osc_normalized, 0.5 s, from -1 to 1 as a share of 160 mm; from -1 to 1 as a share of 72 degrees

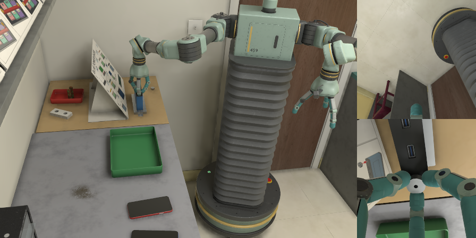R 275 -568 116, 0 -2 -100, 32 95 -2, 16, tips 0 -16 146, 14 7 146, -13 8 146. L 534 199 258, 0 0 -100, 0 -100 0, 142, tips 0 82 147, 71 -41 147, -71 -41 147. Base. Camera 1713 -145 929, -83 -13 -54, -18 98 3

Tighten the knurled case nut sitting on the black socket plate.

[0.000, 0.000, -0.001, -0.001, -0.020, -0.780, 0.98, 0.000, 0.000, 0.000, 0.000, 0.000, 0.000, 0.000, 0.000, 0.000, 0.000, 0.000, 0.000, 0.000, 0.000, 0.000, -1.00, 0.000, 0.000, 0.000, 0.000, 0.000, 0.000, 0.000, 0.000, 0.000, 0.000, 0.000, 0.000]
